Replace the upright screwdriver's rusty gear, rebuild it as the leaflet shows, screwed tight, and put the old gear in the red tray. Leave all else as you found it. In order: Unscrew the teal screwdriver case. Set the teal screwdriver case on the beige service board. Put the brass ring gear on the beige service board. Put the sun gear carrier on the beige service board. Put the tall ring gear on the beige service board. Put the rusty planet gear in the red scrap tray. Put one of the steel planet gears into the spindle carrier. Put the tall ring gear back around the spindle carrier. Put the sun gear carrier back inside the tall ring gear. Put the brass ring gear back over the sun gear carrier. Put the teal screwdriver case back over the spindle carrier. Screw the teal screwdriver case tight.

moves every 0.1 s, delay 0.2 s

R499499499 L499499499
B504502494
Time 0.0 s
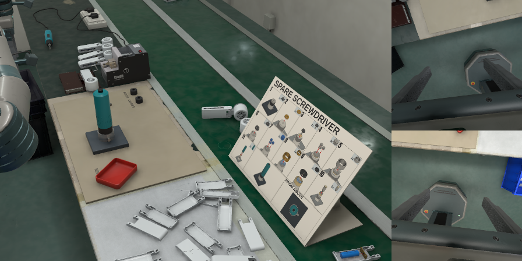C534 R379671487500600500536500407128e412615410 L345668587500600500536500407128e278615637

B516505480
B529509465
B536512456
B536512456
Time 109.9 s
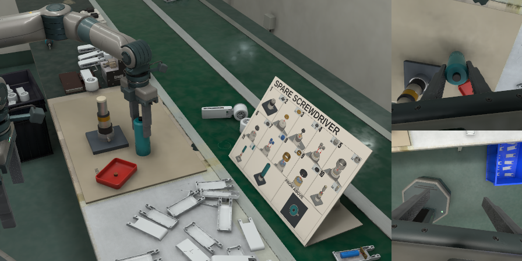C534 R401671427500600500521500402128e386625347 L452706547500600500569500427047e383633596

L499489501500500500490
L499480501
L499472500
L498470500
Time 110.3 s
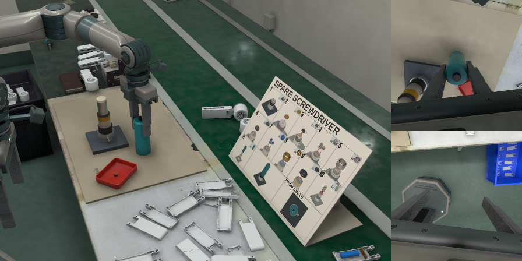C534 R401671427500600500521500402128e386625347 L453704547500600500569500427047e383633596

L498477500
L498487501
L499494501
hold
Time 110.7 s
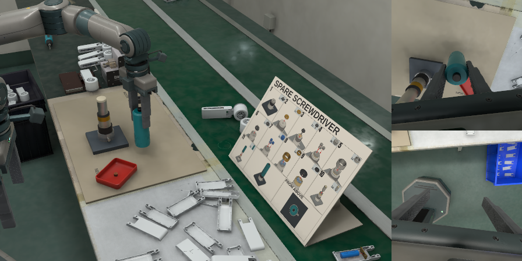C534 R401671427500600500521500402128e386625347 L452696547500600500569500427047e383628596

hold
hold
L498485501500497499500
L496470502500492499500e498484501
L491453505500486499500e494473505
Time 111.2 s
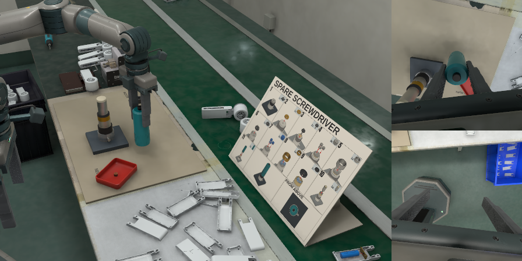C534 R401671427500600500521500402128e386625347 L452695547500600500569500428047e383628595

L485444508499482500500e491467508
L479443510499479500500e488468512
L474445512500477501500
L470450515500476501500
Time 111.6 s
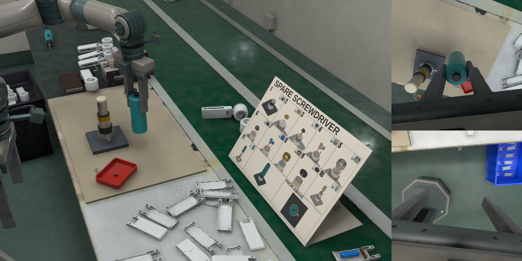C534 R401671427500600500521500402128e386624347 L450682548501600500579499438047e381621597

L466454516500476501500
L462458518500477500500
L457462520500477500500
L452470523500477501500
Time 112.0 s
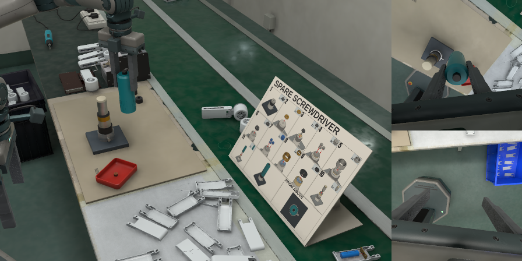C534 R401671427500600500521500402128e386624347 L439665553501600500593499464047e373610605

L450480524499478501500e467488534
L457497521499482501500
L468510515500487501500
L482514509500492501500
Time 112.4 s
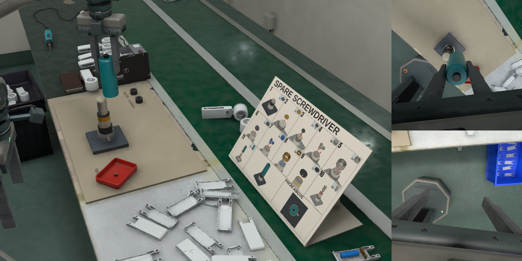C534 R401671427500600500521500402128e386624347 L425657559501600500599499487047e362606616

hold
hold
L497500500
hold
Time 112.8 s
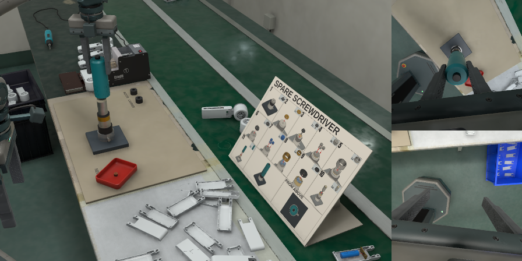C534 R401671427500600500521500402128e386624347 L421661561500600500600500494047e360607619

L498499500
hold
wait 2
L498501498
L496503497
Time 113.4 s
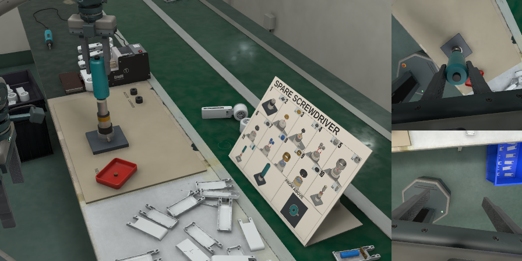C534 R401671427500600500521500402128e386624347 L420661561500600500600500494047e360607619

L496508497
L497514498
L498522499
L499528500
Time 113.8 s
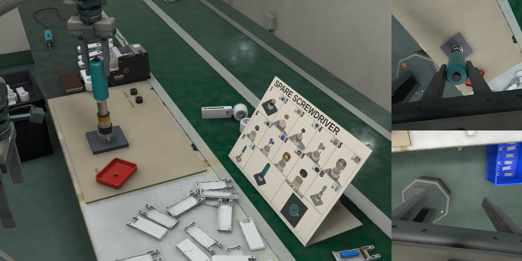C534 R401671427500600500521500402128e386624347 L420663560500600500600500494047e360608619

L499528500
L499526501
L499520500
L499514500
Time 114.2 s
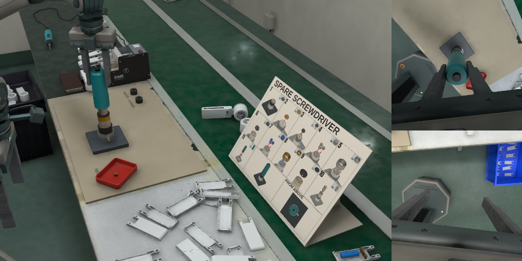C534 R401671427500600500521500402128e386624347 L420671560500600500600500494047e360612620

L499508500
L499503501
hold
hold
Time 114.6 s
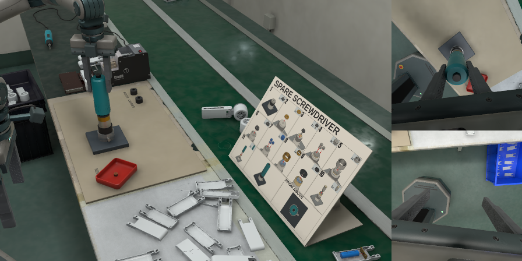C534 R401671427500600500521500402128e386624347 L420676560500600500600500494047e361615621

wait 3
L499500500
L499503500
L499505500
L499507500
L499507500
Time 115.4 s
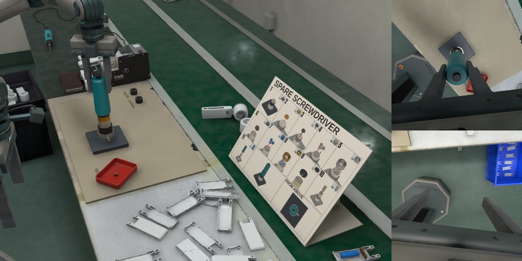C534 R401671427500600500521500402128e386624347 L420677560500600500600500494047e361616621

L498507501
L499507501
L499507501
L499507501
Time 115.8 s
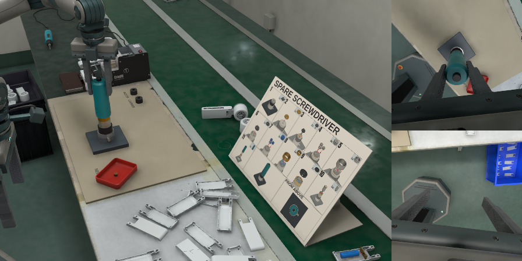C534 R401671427500600500521500402128e386624347 L420679560500600500600500494047e361617621

L499507501
L499507501
L499507501
L499507500e501501499
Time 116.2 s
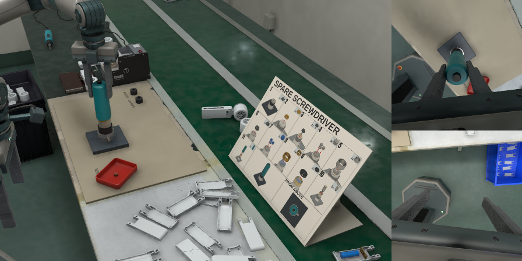C534 R401671427500600500521500402128e386624347 L420681560500600500600500494047e361618622

L499507500
L499507500
L498507500
L498507500
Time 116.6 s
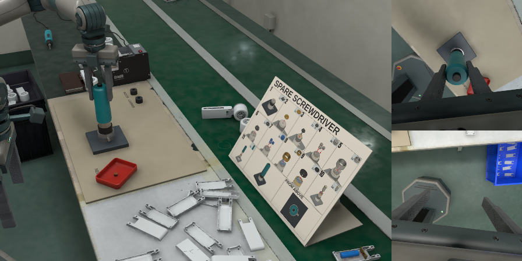C534 R401671427500600500521500402128e386625347 L420684561500600500600500494047e361619622

L499507501
L499505501
hold
L499501500
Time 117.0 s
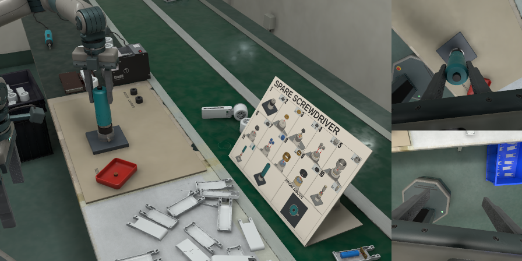C534 R401671427500600500521500402128e386625347 L420686560500600500600500494047e361620622

L498499500
hold
hold
hold
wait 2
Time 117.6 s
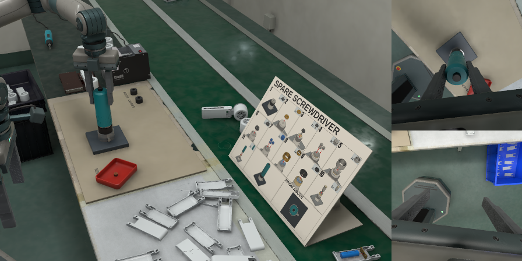C534 R401671427500600500521500402128e386625347 L420687561500600500600500494047e361620622

L499499500500523500500
L499499500500545500500
L499499500500564500500
L499499500500571500500e502505499
L499499500500573500500
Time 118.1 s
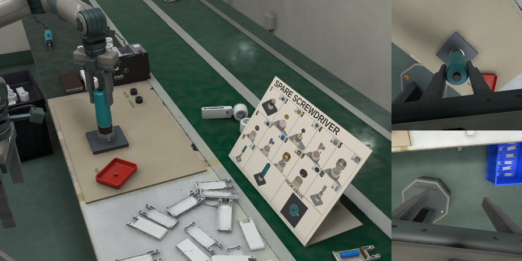C534 R401671427500600500521500402128e386625347 L420687561500600500591500458047e361622622

L499499500500574500500
L499499500500574500500
L499499500500574500500e501505500
L499499500500574500500
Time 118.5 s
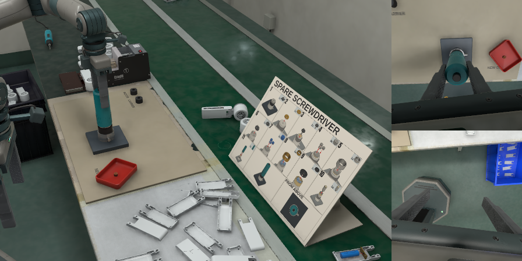C534 R401671427500600500521500402128e386625347 L420687561500600500543500410047e361623622

L499499500500574500500
L499499500500575500500
L499499500500575500500e501506500
L499499500500575500500
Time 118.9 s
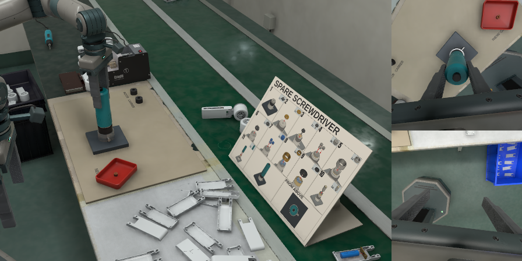C534 R401671428500600500521500402128e386625347 L420687561500600500455500411047e361625622

L498499500500575500500
L498499500500574500500e502502498
L498499500500574501500
L498499500500574501500
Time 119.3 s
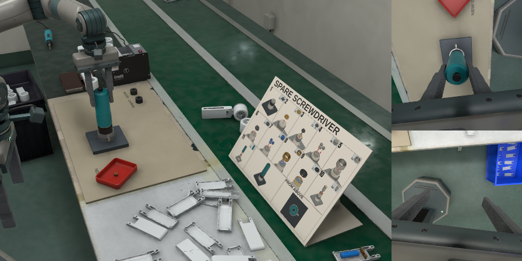C534 R401671427500600500521500402128e386624347 L420687561500600500407500462047e362627622

L498499500500575501500
L498499500500575501500e502505499
L498499500500575501500
L498499500500575501500
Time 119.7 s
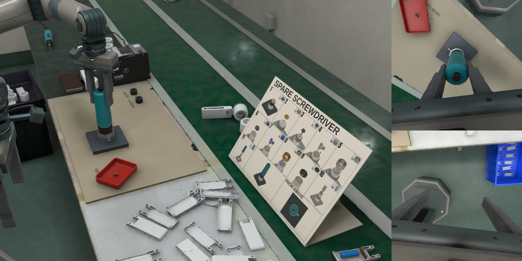C534 R401671427500600500521500402128e386625347 L420688561500600500409500541047e362628622

L498499500500575500500e502502498
L498499500501574500500
L498499500501571500500
L498499500501552500500
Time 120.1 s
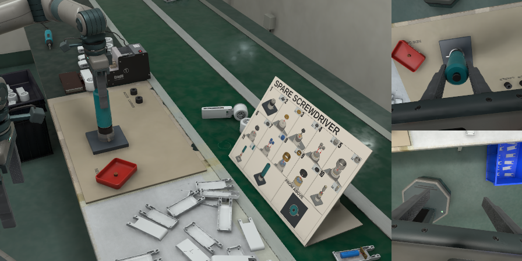C534 R401671427500600500521500402128e386625347 L420688561500600500477500597047e362629622

hold
L498499500501513500500
hold
hold
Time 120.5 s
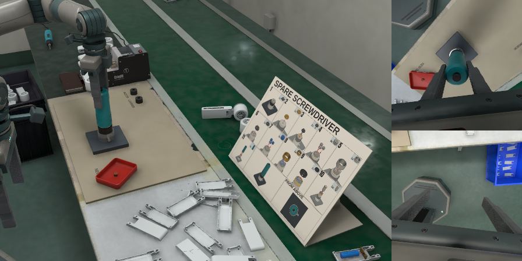C534 R401671427500600500521500402128e386625347 L420688561500600500521500598047e362630622

hold
L498499500501500500511
hold
hold
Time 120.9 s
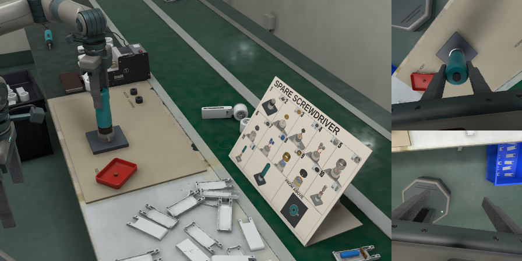C534 R401671427500600500521500402128e386625347 L420688561500600500523500597048e362630622

hold
L500499501500496500500
L499499501500477500500
L499499501500455500500
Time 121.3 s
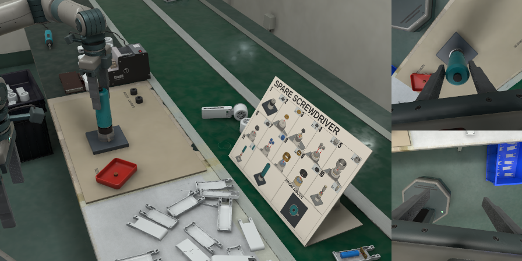C534 R401671427500600500521500402128e386625347 L420688560500600501522499597058e362630622

L499499500500438500500e500497500
L499500500500430500500
L499499500500427500500
L499499501500426500500e500497500
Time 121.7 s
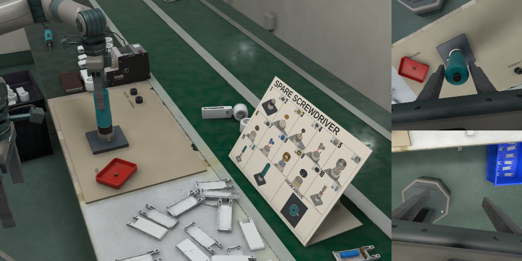C534 R401671427500600500521500402128e386624347 L420688561500600500467500595058e362629622

L499499501500426499500
L499499501500426499500e500494499
L499500500500426500500
L499499500500425500500
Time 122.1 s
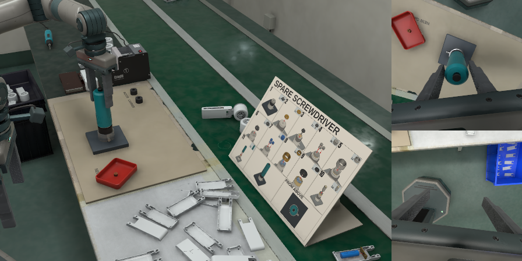C534 R401671427500600500521500402128e386624347 L420688561500600500414500551058e362628622

L499498500500425500500
L499499500500425500500e501496499
L498499500500426500500
L499499500500426500500
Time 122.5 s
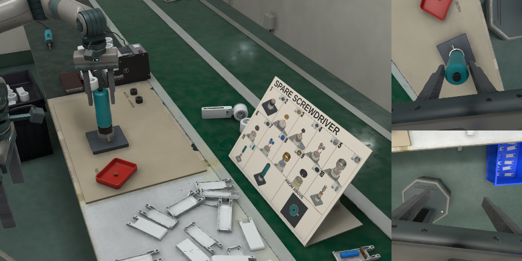C534 R401671427500600500521500402128e386625347 L420688561500600500404500472058e362627622

L499500500500426500500e500494499
L499499500500425500500
L499499500500425500500
L499499501500425500500
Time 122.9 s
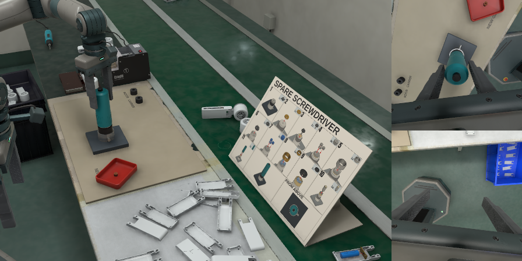C534 R401671427500600500521500402128e386624347 L420688561500600500454500411058e362626622

L499499501500426500500
L499499501500426500500e500494499
L499499500500426500500
L499499500500425499500
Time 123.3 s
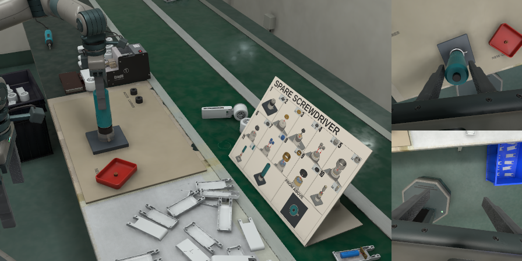C534 R401671427500600500521500402128e386625347 L420688561500600500533500406058e361624622

L499499500500425499500
L499499500500429499500e500494499
L499499500499448500500
L499499500499470500500
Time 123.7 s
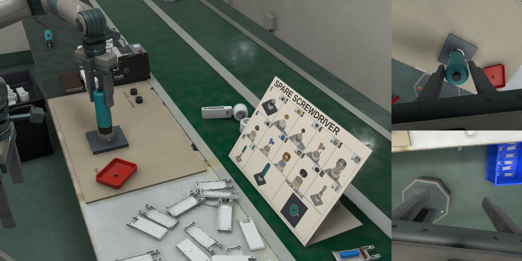C534 R401671427500600500521500402128e386625347 L420688561500600500591500459058e361622622

hold
L499499501
hold
hold
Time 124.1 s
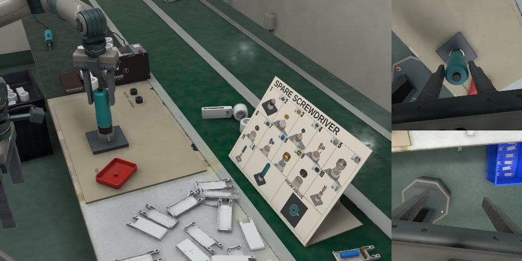C534 R401671427500600500521500402128e386625347 L420688561500600500600500493058e361621622

L499499500500500500460
L499499500500500500460
L499499500500500500460
L499499500500500500490
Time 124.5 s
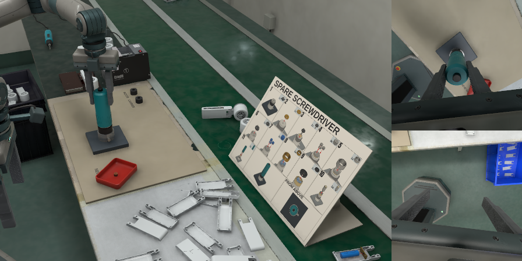C534 R401671427500600500521500402128e386625347 L420688561500600500600500494047e361621622

L499499500500504500490
L499499500500523500490
L499499500500545500500
L499499500500562500500
L499499500500570500500e502505499
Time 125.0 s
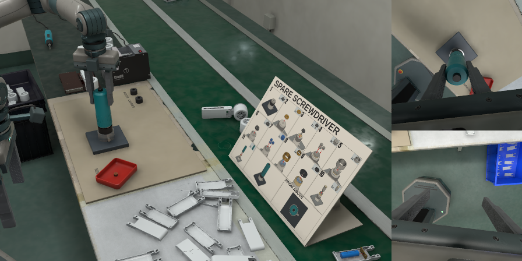C534 R401671427500600500521500402128e386625347 L420688561500600500598500482047e361621622

L498499500500572500500
L498499500500574500500
L498499500500574500500
L498499500500575500500e502505499
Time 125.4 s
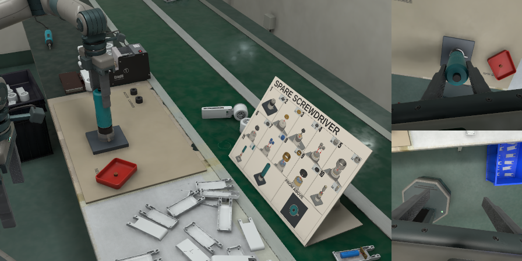C534 R401671427500600500521500402128e386625347 L420688561500600500560500420047e361623622

L498499500500575500500
L498499500500575500500
L498499500500574500500e501506500
L498499500500574500500
